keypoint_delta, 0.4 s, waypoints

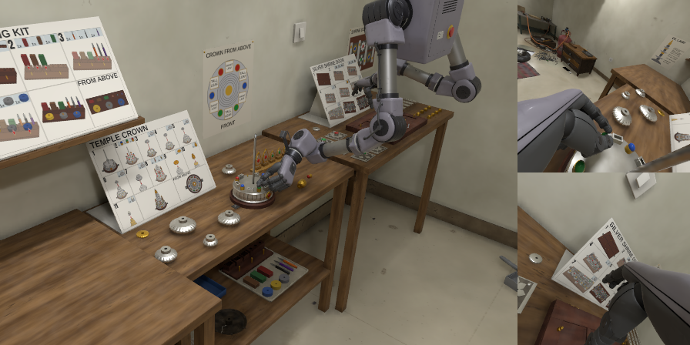R 510 700 2161, 14 92 37, -52 -25 82, 96, tips 15 -12 123, 26 105 124, 5 106 125, -16 106 122, -40 102 103. L 47 803 1497, -83 54 -9, -22 -18 96, 0, tips 15 -37 124, 21 -54 126, 5 -44 74, -11 -40 66, -27 -38 59. Base. Camera 888, 2 45 89, 100 -5 0

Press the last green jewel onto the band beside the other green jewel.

Rt500500500 L500509500t501491497i500511497m500500499r500500499l500500499 B500500500
